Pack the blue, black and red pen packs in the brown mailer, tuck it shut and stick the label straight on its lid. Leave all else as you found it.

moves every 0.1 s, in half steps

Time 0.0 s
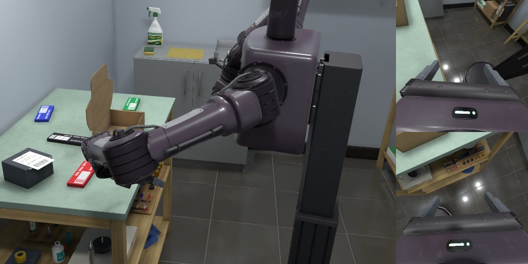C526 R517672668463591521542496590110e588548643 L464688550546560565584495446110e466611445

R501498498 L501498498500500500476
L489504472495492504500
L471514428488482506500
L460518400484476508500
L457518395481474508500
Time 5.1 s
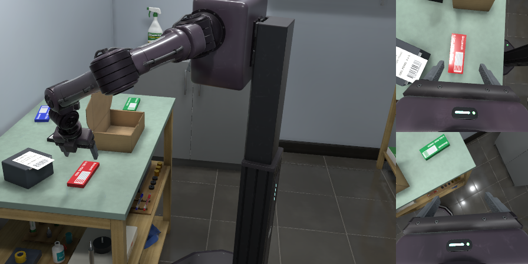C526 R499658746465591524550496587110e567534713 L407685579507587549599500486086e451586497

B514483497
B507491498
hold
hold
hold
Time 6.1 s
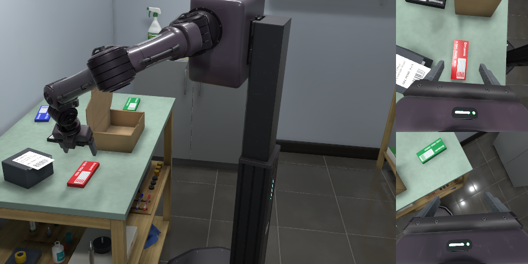C526 R498658750466591524550496586110e566534719 L405685583507587550599500486086e448586504

hold
hold
E509501
E533505
E565511
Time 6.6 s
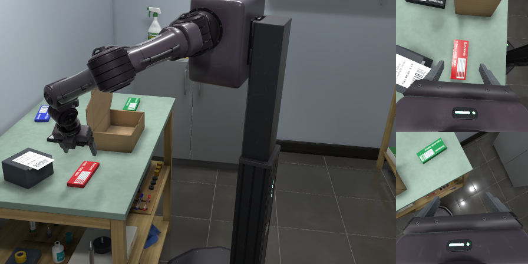C526 R498657750466591524550496586110e566534719 L405685583507586550599500486086e448586504

E594516
E609518
E605517
E581513
hold
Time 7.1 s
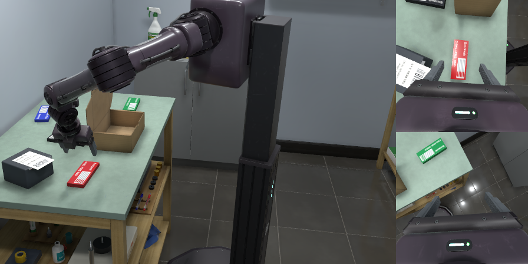C526 R498657750466591524550496586110e566534719 L405685583507586550599500486086e448586504

hold
hold
hold
hold
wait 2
L500542511500502500492
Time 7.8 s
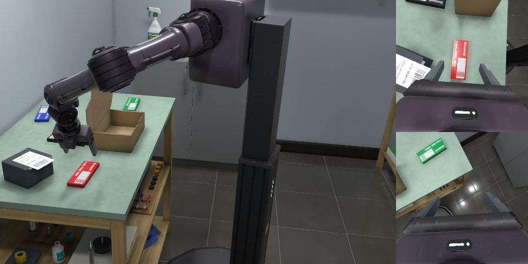C526 R498657750466591524550496586110e566534719 L405685583507586550599500486086e448586504

L495584521
L496594523
L498584522
L503562518
L505540513
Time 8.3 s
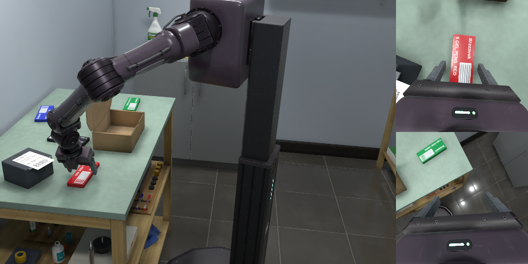C526 R498658750466591524550496586110e566534719 L404707589508586550599499485078e440597514

L504518505
hold
hold
L502498499500500500460
L502498499500500500460
L502500499500500500460
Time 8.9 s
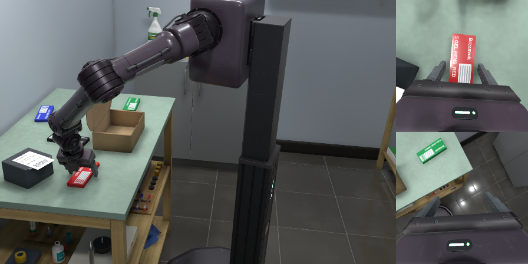C526 R498657750466591524550496586110e566534719 L405709590508586550599500485071e440598515

hold
L502498499500500500460
L502498499500500500490
L500498500500500500490
L500498500500500500490
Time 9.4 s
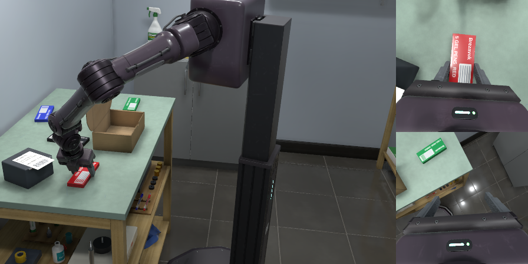C526 R498657750466591524550496586110e566534719 L405709590508587549599500485056e439598515

L502498499
hold
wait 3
L504454505
L511414517
L528414543
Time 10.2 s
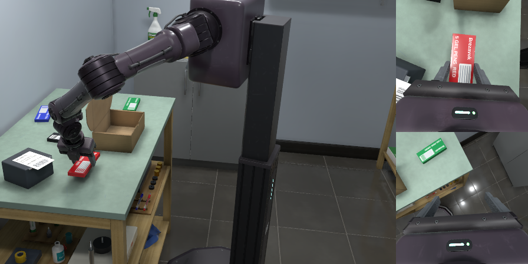C526 R498657750466591524550496586110e566534719 L406700592508587549599500485056e441594512

L547436570
L552450583
L551454585500498500500e477494524
L551452585e475498529
L551452585e472504537
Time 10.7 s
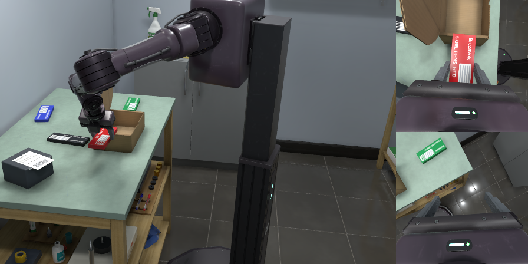C526 R498658750466591524550496586110e566534719 L420684616507587549599500486056e437592516

L551460585502498499500e469510547
L544466590e463510560
L534478596
L523490603500498500500
L511506605
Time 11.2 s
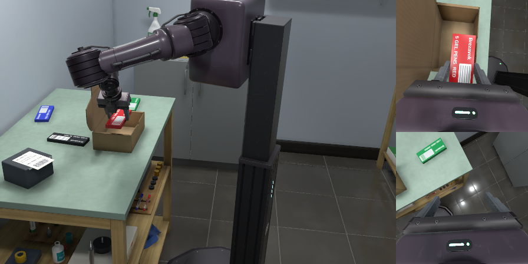C526 R498657750466591524550496586110e566534719 L429678644507587550599499488056e427596534

L502518604501498502500
L497524602
L495522592
L498514555
L500504515500498500500
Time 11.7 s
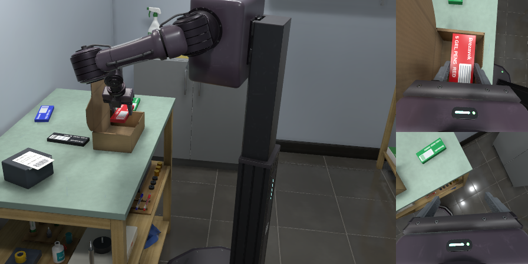C526 R498658751466591524550496586110e566534719 L428684666506587549599500489056e423602559

hold
hold
hold
hold
L499498498
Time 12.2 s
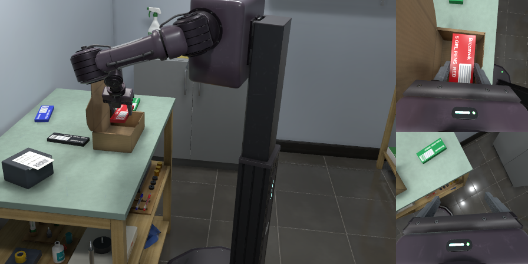C526 R498658750465591524550496586110e566534719 L428684666505587549599500489056e423602559

L499498496
hold
hold
hold
hold
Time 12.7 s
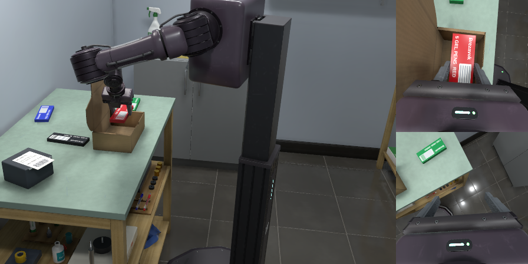C526 R498657750465591524550496586110e566534719 L427684665505587549599500489056e423602559

L498540494
L494582491
L493598492503502501500
L493590492
L497566493
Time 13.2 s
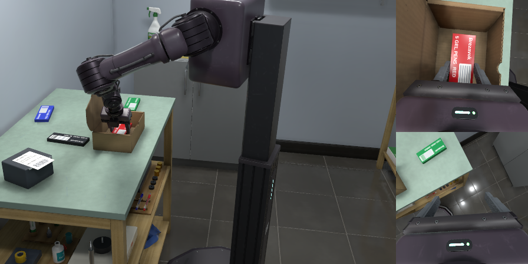C526 R498658750466591524550496586110e566534719 L426705664506587550599500488056e427611561

L500538496500500500520
L500516496
hold
hold
hold
hold
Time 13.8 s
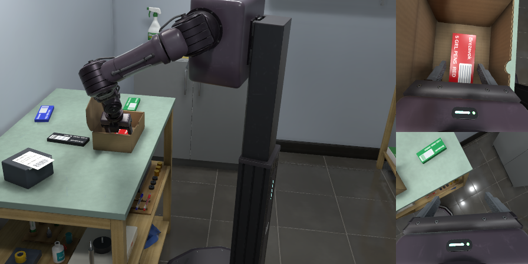C526 R498658750465591524550496586110e566534719 L425709664506587550599500488076e428613563

hold
hold
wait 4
L502450499
L503404497500500500503
L502390488
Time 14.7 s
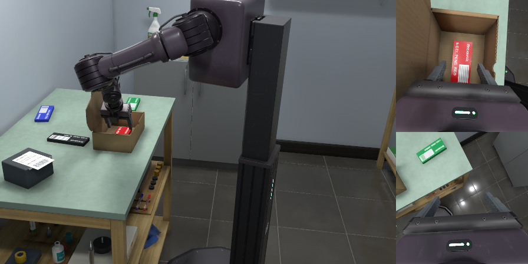C526 R498658750465591524550496586110e566534719 L426696664506587550599500488076e426608560

L505400474
L509436441500500500500
L513476407
L516496388
L515502386e526478402
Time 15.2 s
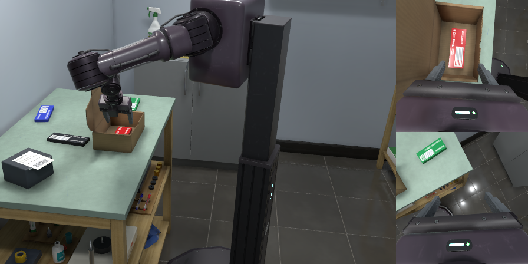C526 R498657750465591524550496586110e566534719 L429684643505586550599500489079e426600540

L510504389
L500506392
L476510402
L449512415
L422514445
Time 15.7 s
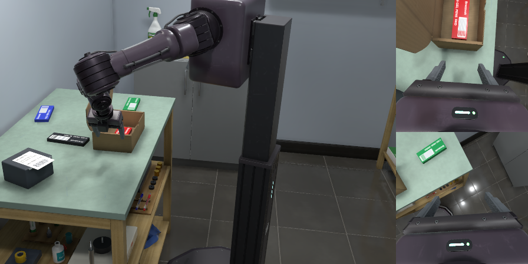C526 R498657750465591524550496586110e566534719 L422687617506586550599500489079e436594517

L402514476
L393514501
L394512516
L397510521
L397510523e462502577
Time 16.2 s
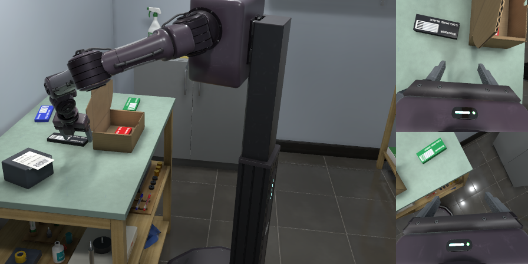C526 R498658750466591524550496586110e566534719 L392691619506586550599500488079e430596528

L400510529
L407506541
L437496564
L472486586
L511480594
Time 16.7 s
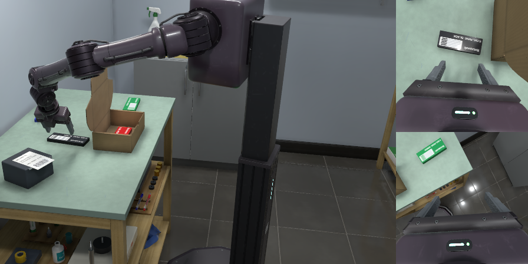C526 R498658750466591524550496586110e566534719 L375691636506586550599499488079e422597553

L541474593
L553472591
L549474582
L532484550
hold
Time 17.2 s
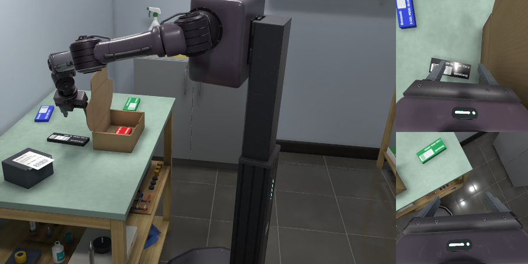C526 R498658750465591524550496586110e566534719 L385685656506587550599500488079e422596564

hold
hold
hold
hold
L476502492497486499507
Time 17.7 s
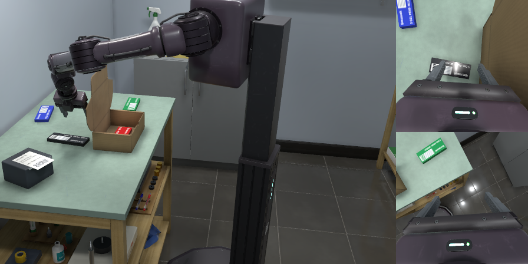C526 R498657750465591524550496586110e566534719 L385685656506587550599500489079e422596563

L449506486494470496500
L440508483493466494500
L440508483493466494500
L444506483491464495500
L451504485491464495500
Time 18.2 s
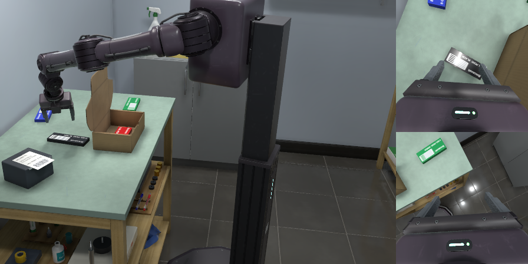C526 R498658750466591524550496586110e566534719 L368688652495590543597495523086e422598571

L463500489492466497500
L475498491492466497500
L484496493492466497500
L493496494491466495500
L501492497491466495500
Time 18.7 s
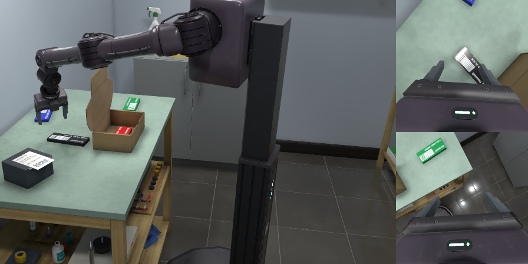C526 R498658750465591524550496586110e566534719 L363688651487594533584493554086e424598579

L508490499491466495500
L515490500492466497500
L518490502494466496500
L522490500493466494500
L525488503491466495500
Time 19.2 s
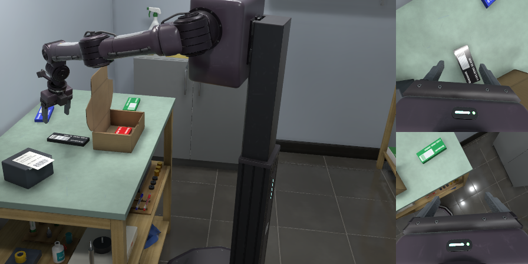C526 R498657750465591524550496586110e566534719 L366685652483596521561494579086e424597581

L527486504491466495500
L529486503491466495500
L527488502491466495500
L527488504493466494500
L529486503493466494500
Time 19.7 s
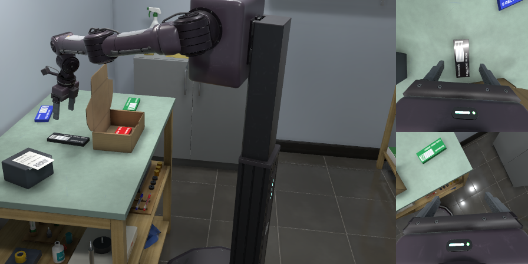C526 R498658750465591524550496586110e566534719 L373682654483598508532498595086e426596588

L527488502491468495500
L517492500495480498500
hold
hold
hold
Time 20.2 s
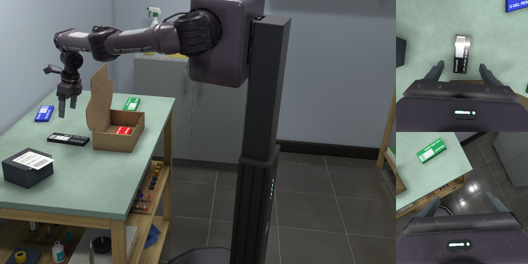C526 R498658750465591524550496586110e566534719 L376681655484599503520501598086e428596593

hold
hold
L502498495 B500500499
L502498488 B500500497
L500498485500498500500 B500500495
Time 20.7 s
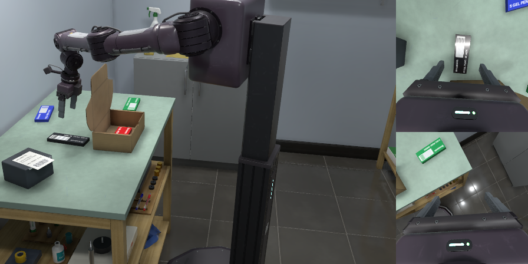C526 R499658750466591524551496586110e567534719 L376681654484599503521501598086e428596592

L498498479500496500500 B500500493
L497498476500496500500 B500500491
L496498474500496500500 B500500489
L494498470502494499500 B500500487
L494498466502494499500 B500500485
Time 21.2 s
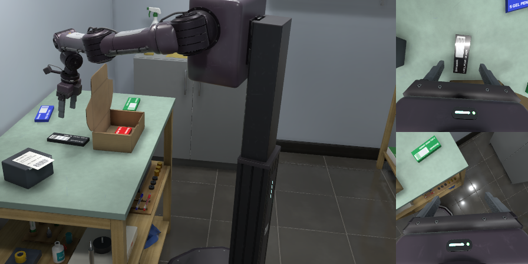C526 R505658752467591526554496584110e571534717 L376681654484599503520500598086e425596590

L493498459500494500500 B500500484
L492498458500494500500 B500500483
L490500456500492500500 B500500481
L489500454500492500500 B500500480
L489498452500492500500 B500500479
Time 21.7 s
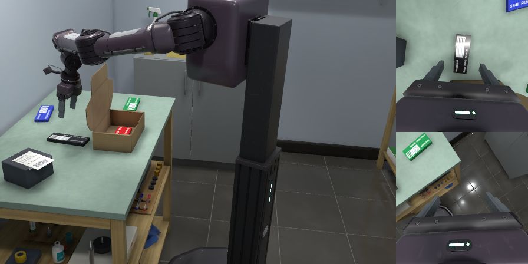C526 R515658753469591528560496580110e578534714 L376681654484599503520500598086e420597588

L489498449500490500500 B500500478
L487498448500490500500 B500500477
L488498447500492500500 B500500477
L489498446500490500500 B500500477
L487500445500490500500 B500500477
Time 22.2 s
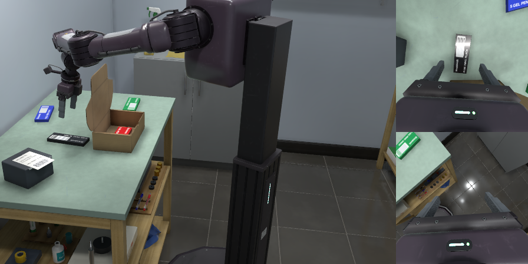C526 R528658754471591531567496574110e587534710 L376681654484599503520500598086e415598585

L486500445500492500500 B500500477
L486498447500492500500 B500500477
L486498449500490500500 B500500477
L488498449500490500500 B500500477
L488500451499492498500 B500500478
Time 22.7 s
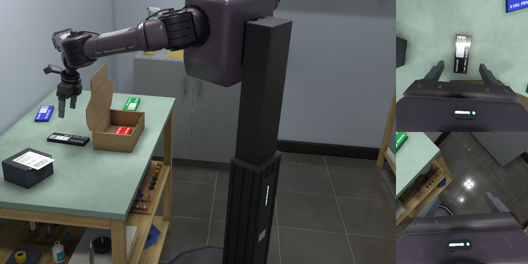C526 R541658754474591533573496568110e596534704 L376681654484599503520501598086e411598584

L489500453500492497500 B500500479
L489498455502492499500 B500500481
L490498456500492500500 B500500482
L490500461500494500500 B500500483
L491500465500494500500 B500500484
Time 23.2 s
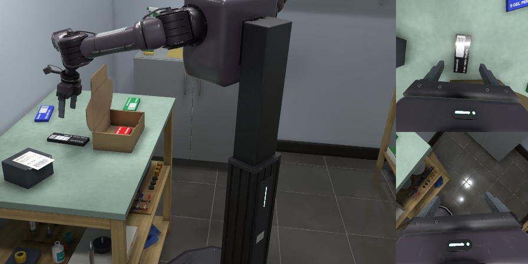C526 R551657752476591535578496563110e603534699 L376681654485599503521500598086e408598583

L493498469500494500500 B500500486
L493498471500496500500 B500500488
L494500476500496500500 B500500490
L495500480 B500500492
L497498486500498500500 B500500494
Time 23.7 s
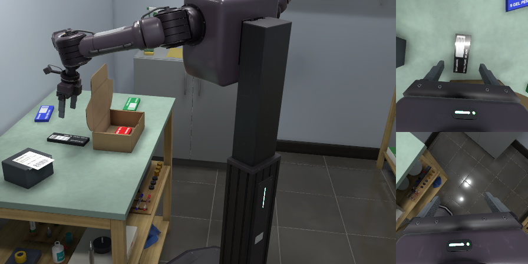C526 R557657751478591536580496559110e607534696 L376681654485599503521500598086e407598583

L499498487 B500500496
B500500497
hold
hold
hold
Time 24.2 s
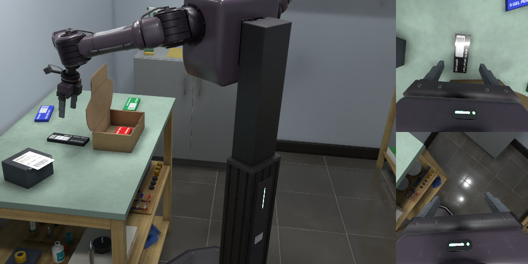C526 R558657751478591536581496559110e608534695 L376681655485599503521500598086e406598583

L499536496500500497500
L496574496500500494500
L497590494500500494500
L496586496500500494500
L496576496
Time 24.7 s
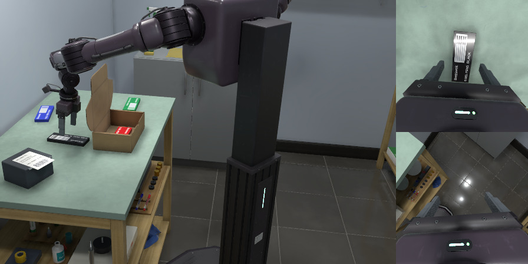C526 R558657751478591536581496559110e608534695 L375701654490599502521500598086e409604588

L497564497
L500546497
L499530499
L500514497
L500502497
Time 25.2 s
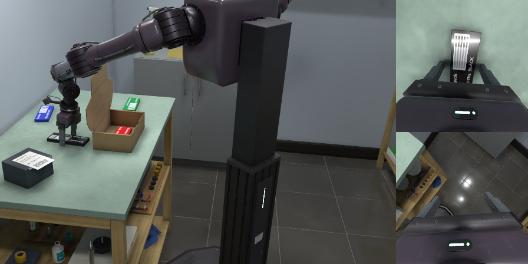C526 R558657751478591536581496559110e608534695 L375711654490599502521500598086e411609592

hold
L500498497500500500460
L501498499500500500460
L501500499500502500460
hold
L501498499
L501498499500498500460
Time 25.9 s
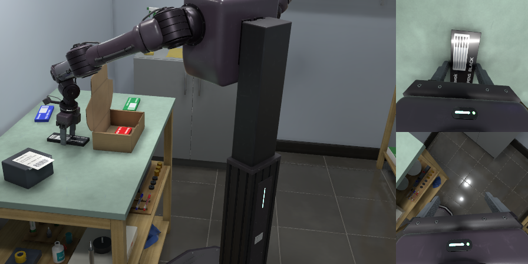C526 R558657751478591536581496559110e608534695 L375711654490599502522500598058e411609592

L500498497500498500460
L500498497500500500490
L500498497501500499490
L501498499501500499490
hold
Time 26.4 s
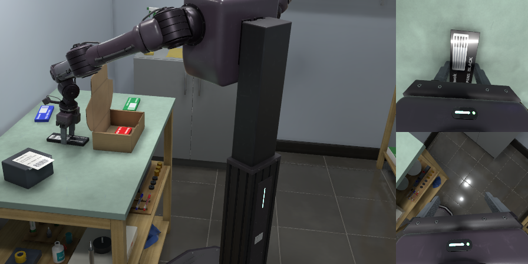C526 R558657751478591536581496559110e608534695 L375711654490599502521500598056e411609592

hold
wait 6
L503458486500504500500
L500422469500508500500
L494438432500514500500
L494476401500520500500
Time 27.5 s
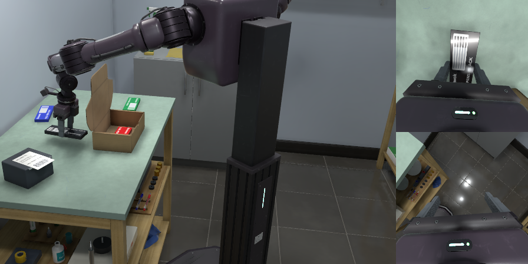C526 R558658751478591536581496559110e608534695 L374700647490599503527500596056e408604581

L494496387500524500500
L498498388500526500500
L512494391500528500500
L528488398500530500500
L552480411500532500500
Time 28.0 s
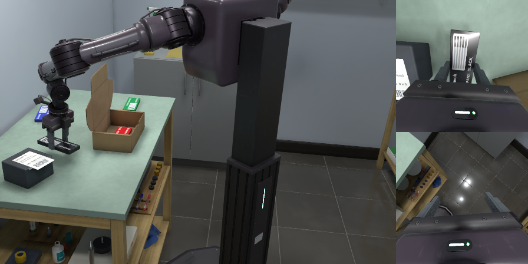C526 R558657751478591536581496559110e608534695 L375699620490599505548500587056e411596553

L572476425499532501500
L587472443499530501500
L597468458499530499500
L600468473499530499500
L602468485500532500500
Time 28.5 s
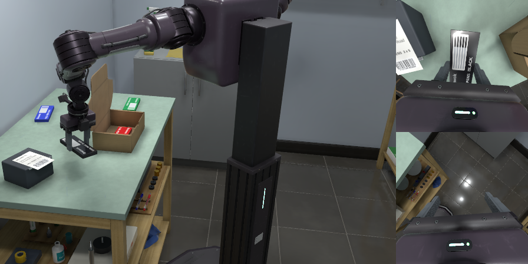C526 R558657751478591536581496559110e608534696 L400691603491599507574501567056e420585535

L596470505500536500500
L586474526500536500500
L571482553500536500500
L556488575497538500500
L537492593497536500500e451550587
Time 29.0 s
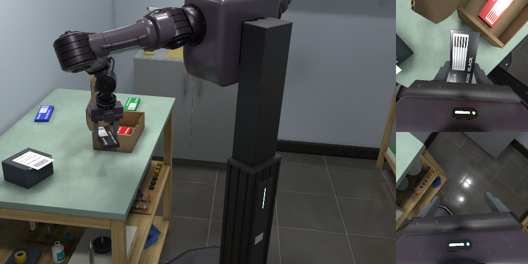C526 R558657751478591536581496559110e608534696 L422685614494599509593502537056e417588539

L523496605500534500500e454546601
L516500606500532500500e462542606
L516500606500530500500
L515500607501530501500
L515500605500530503500e485512615
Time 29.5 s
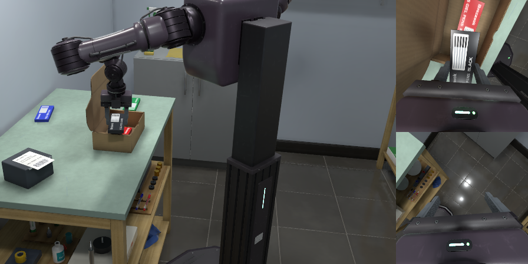C526 R558658751478591536581496559110e608534696 L427685644497599510600502507056e408599568

L513500606500530503500e489494616
L510498600501528501500e498484607
L506498559500518500500e500486565
L503498517
hold
